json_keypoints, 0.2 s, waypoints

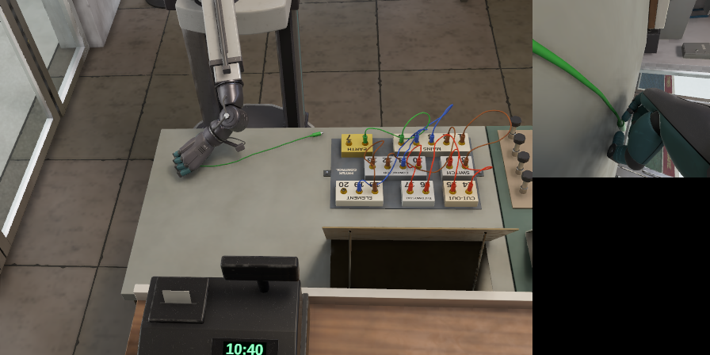R 541 -68 -2, -24 -73 -64, 95 -32 0, 6, tips 17 30 103, 18 65 104, 6 37 87, -9 31 78, -18 32 70. Base. Camera 1809 494 1484, -63 -15 -76, -13 99 -9
{"arm": {"points": [569.9, 19.7, 74.9, 528.5, -63.8, -1.9, 553.3, -72.0, -1.8], "thumb": [17.3, 29.6, 103.3], "index": [18.0, 64.8, 104.1], "middle": [6.3, 36.6, 86.5], "ring": [-8.7, 30.8, 78.4], "little": [-18.3, 32.0, 70.1]}, "base": [0.0, 0.0, 0.000]}

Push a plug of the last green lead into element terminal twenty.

{"arm": {"points": [570.8, 19.1, 74.5, 529.4, -63.9, -2.5, 552.6, -71.9, -2.6], "thumb": [17.6, 32.0, 104.2], "index": [17.9, 63.2, 104.7], "middle": [6.2, 36.9, 86.9], "ring": [-8.8, 30.6, 78.2], "little": [-17.4, 32.1, 69.7]}, "base": [-0.5, -0.2, 0.000]}
